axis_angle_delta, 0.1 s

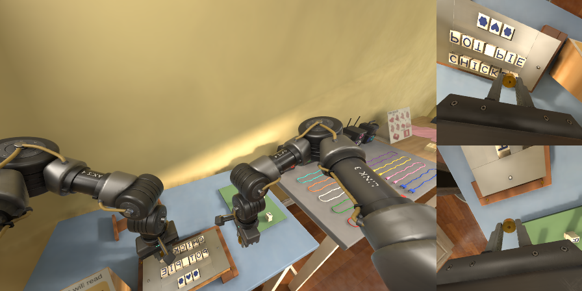R 382 -154 92, 0 0 -100, 99 15 0, 27. L 389 119 94, 1 -1 -100, -33 94 -1, 27. Base. Camera 138 -18 666, 83 -16 -54, -19 -98 0

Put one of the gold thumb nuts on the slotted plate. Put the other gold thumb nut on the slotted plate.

right position: 0.9 5.9 -0.2; rotation: 0.04 -0.07 1.00 1.1; gripper: 0.0
left position: -4.4 3.9 -0.3; rotation: 0.15 0.23 0.96 1.6; gripper: 0.0
base: 0.0 0.0 0.0
